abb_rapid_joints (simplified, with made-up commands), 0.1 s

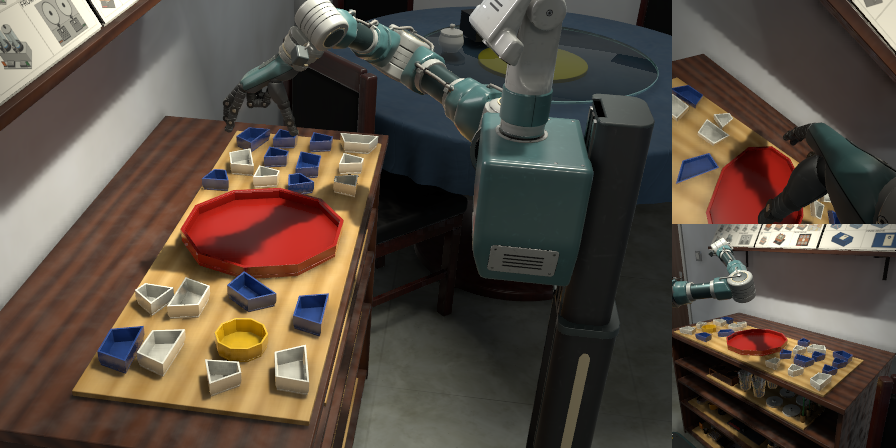R joints 98 53 -67 118 75 -97 60, 501 -147 312, 0 0 -100, 100 0 0, 96, tips 15 -12 123, 24 105 124, 6 106 125, -10 40 66, -21 39 60. Torso joints 656. Base. Camera 167 1283 944, 12 -86 -49, -99 -15 3
MoveAbsJ [98.0,53.3,-66.7,117.7,74.7,-97.2,60.0], v10, fine, tool0;
g_MoveTo 96.0;
Set_thumb [15.0,-12.3,123.0];
Set_index [23.7,105.4,124.3];
Set_middle [6.1,106.3,125.3];
Set_ring [-10.0,39.7,66.2];
Set_little [-20.9,38.9,59.9];
Set_torso [656.2];
Set_base [0.0,0.0,0.0];

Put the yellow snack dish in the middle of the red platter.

MoveAbsJ [97.9,53.5,-66.6,117.8,74.7,-97.1,59.9], v200, fine, tool0;
Set_thumb [14.9,-12.0,123.1];
Set_middle [5.4,106.3,125.3];
Set_ring [-10.1,39.9,66.7];
Set_little [-21.3,38.8,60.7];
Set_base [-0.1,28.4,0.2];
